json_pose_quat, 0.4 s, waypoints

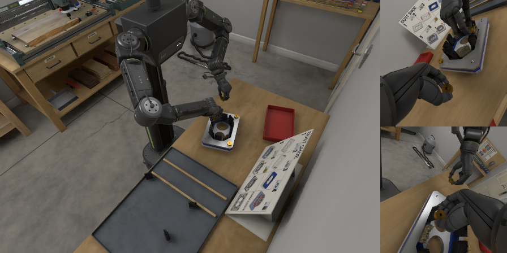R 403 -40 941, 0 -3 -100, -17 98 -3, 16, tips 12 25 104, 21 54 105, 6 53 105, -9 36 47, -18 35 43. L 358 135 927, 1 0 -100, -94 34 -1, 16, tips 13 -24 104, 19 -54 106, 5 -52 105, -9 -36 47, -18 -35 42. Base. Camera 823 -736 1873, -41 48 -78, 80 59 -5
{"right": {"position": [0.403, -0.040, 0.941], "rotation": [0.000, 0.088, -0.996, 0.017], "gripper": 0.016, "thumb": [0.012, 0.025, 0.104], "index": [0.021, 0.054, 0.105], "middle": [0.006, 0.053, 0.105], "ring": [-0.009, 0.036, 0.047], "little": [-0.018, 0.035, 0.043]}, "left": {"position": [0.358, 0.135, 0.927], "rotation": [0.001, -0.574, 0.819, -0.003], "gripper": 0.016, "thumb": [0.013, -0.024, 0.104], "index": [0.019, -0.054, 0.106], "middle": [0.005, -0.052, 0.105], "ring": [-0.009, -0.036, 0.047], "little": [-0.018, -0.035, 0.042]}, "base": [0.000, 0.000, 0.000]}

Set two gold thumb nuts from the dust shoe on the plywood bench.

{"right": {"position": [0.366, 0.104, 0.942], "rotation": [-0.003, -0.239, -0.971, 0.000], "gripper": 0.001, "thumb": [0.014, 0.039, 0.099], "index": [0.019, 0.045, 0.102], "middle": [0.005, 0.047, 0.102]}, "left": {"position": [0.349, 0.267, 0.906], "rotation": [0.001, -0.533, 0.846, -0.003], "gripper": 0.001, "thumb": [0.014, -0.042, 0.098], "index": [0.018, -0.043, 0.102], "middle": [0.005, -0.044, 0.102], "ring": [-0.009, -0.036, 0.046]}}
